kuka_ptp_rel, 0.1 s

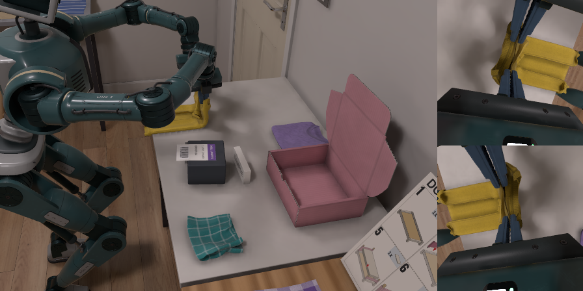R joints 97 26 -92 85 -77 74 -35, 518 -37 99, 6 31 -95, 100 4 8, 4. L joints 94 29 -86 89 98 -76 -28, 513 44 102, 9 -33 -94, -100 -5 -8, 3. Torso joints 253. Base. Camera 271 -1209 830, 20 76 -61, 97 -23 3

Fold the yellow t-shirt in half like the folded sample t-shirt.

R: PTP_REL {A1 0.71, A2 0.53, A3 0.00, A4 1.81, A5 -0.55, A6 -0.04, A7 1.30}
R: GRIP(6.6)
L: PTP_REL {A1 0.61, A2 0.52, A3 0.08, A4 1.82, A5 -0.52, A6 -0.18, A7 1.44}
L: GRIP(5.9)
